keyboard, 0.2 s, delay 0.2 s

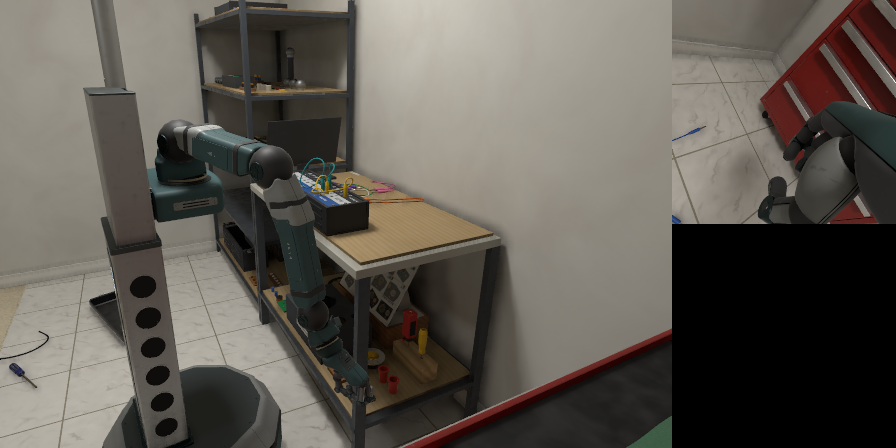R 42 776 853, -2 100 2, 79 3 -61, 12, tips 17 28 106, 17 66 107, 7 43 74. Base. Camera 1339, 0 35 94, 100 0 0

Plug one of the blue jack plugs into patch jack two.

> f16 x1
